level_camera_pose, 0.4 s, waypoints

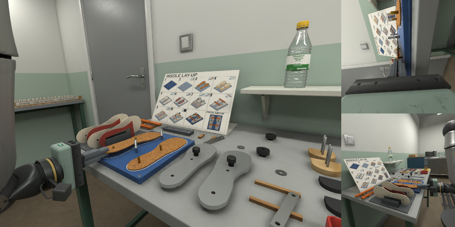R -204 205 427, 56 6 83, -4 100 -4, 2. Base. Camera 222, -1 22 98, 100 3 0
R449551357556506583496600496002 B500500500

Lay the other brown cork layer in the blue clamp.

R449551357556505583496600496012
